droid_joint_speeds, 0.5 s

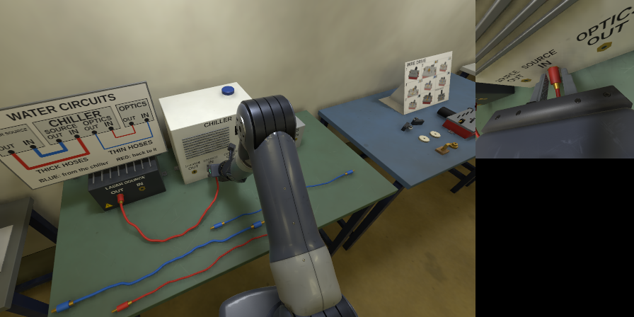R joints -11 59 89 -48 -22 -126, 646 177 70, 64 41 -65, 29 -91 -28, 29. Torso joints 595. Base. Camera 22 145 772, 69 -8 -72, -11 -99 0

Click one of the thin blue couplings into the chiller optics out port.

[0.03, -0.14, 0.13, -0.17, -0.05, 0.05, 0.70, 0.000, 0.000, 0.000, 0.000]
